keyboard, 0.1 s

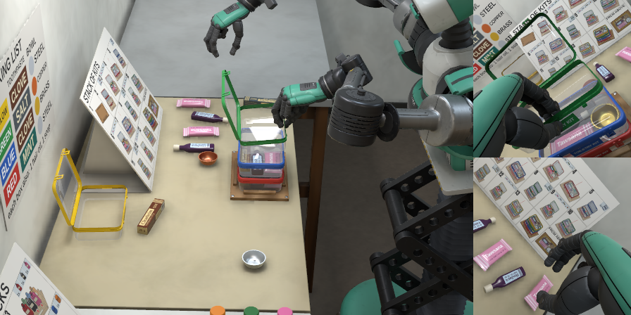R -23 871 1924, -8 100 -3, -94 -9 -33, 34, tips 15 23 124, 24 72 125, 7 72 125, -10 40 66, -21 39 59. L 129 913 1603, -32 95 3, 95 32 -2, 0, tips 15 -40 124, 23 -54 125, 7 -53 125, -10 -42 56, -22 -42 51. Base. Camera 1075, 1 54 84, 100 -1 0

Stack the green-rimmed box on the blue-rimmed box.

B 1 0 0.0
